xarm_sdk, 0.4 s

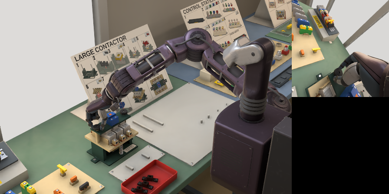R 539 115 129, -1 0 -100, 89 45 -1, 10, tips 12 24 105, 13 55 105, 6 37 53, -8 35 48, -18 35 43. Base. Camera -394 896 979, 58 -63 -52, -74 -67 -1
arm.set_servo_cartesian([538.9, 114.6, 129.4, -179.6, -0.3, 117.0])
arm.set_gripper_position(104)
arm.move_thumb(12.4, 23.8, 104.6)
arm.move_index(12.8, 55.0, 105.4)
arm.move_middle(5.8, 37.4, 52.8)
arm.move_ring(-8.4, 34.8, 48.3)
arm.move_little(-18.4, 34.6, 43.2)
base.move(0.0, 0.0, 0.0)

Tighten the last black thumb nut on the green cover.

arm.set_servo_cartesian([539.6, 115.1, 129.4, -179.8, 0.2, 64.5])
arm.set_gripper_position(0)
arm.move_thumb(14.0, 37.6, 100.2)
arm.move_index(14.8, 40.4, 100.9)
arm.move_middle(5.8, 37.0, 53.5)
arm.move_ring(-8.4, 35.6, 47.6)
arm.move_little(-18.3, 35.5, 42.4)
base.move(-0.1, 0.0, 0.0)
